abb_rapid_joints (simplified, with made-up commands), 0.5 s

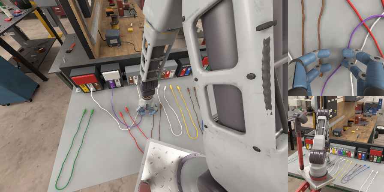R joints -43 37 130 10 21 -73, 509 268 20, -14 -5 -99, -29 96 -1, 23, tips 18 -19 130, 18 20 131, -18 21 146, -18 -19 131. Torso joints 484. Base. Head 16 55. Camera 242 210 594, 55 16 -82, 28 -96 0
MoveAbsJ [-43.1,37.3,130.1,9.5,20.6,-73.2], v10, fine, tool0;
g_MoveTo 23.1;
Set_thumb [18.4,-19.3,130.4];
Set_index [18.4,19.7,130.8];
Set_middle [-18.4,20.5,146.3];
Set_ring [-18.4,-19.4,130.8];
Set_torso [483.9];
Set_base [0.0,0.0,0.0];
Set_head [16.2,55.1];

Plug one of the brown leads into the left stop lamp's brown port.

MoveAbsJ [-42.5,34.0,130.6,7.5,22.4,-71.8], v30, fine, tool0;
g_MoveTo 22.9;
Set_thumb [18.5,-19.5,130.8];
Set_index [18.4,19.9,131.1];
Set_middle [-18.4,33.3,132.9];
Set_ring [-18.4,-19.3,130.9];
